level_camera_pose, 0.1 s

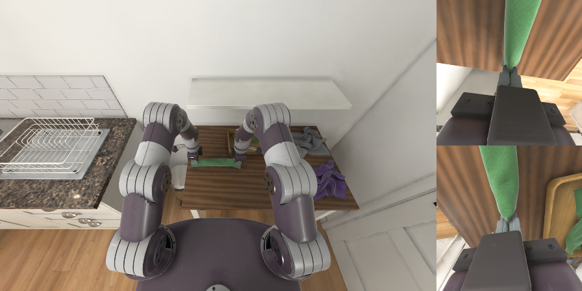R 111 750 468, 0 100 1, -1 -1 100, 7. L -125 749 472, 0 100 -1, -1 -1 -100, 6. Base. Head 0 52. Camera 844, 0 79 61, 100 0 0
R528688367500600501499499600007 L469687368500600499499499400006 B500500500 E500500

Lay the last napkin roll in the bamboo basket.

R528688367500600501500499600005 L469687368500600499499499400003 B500496500
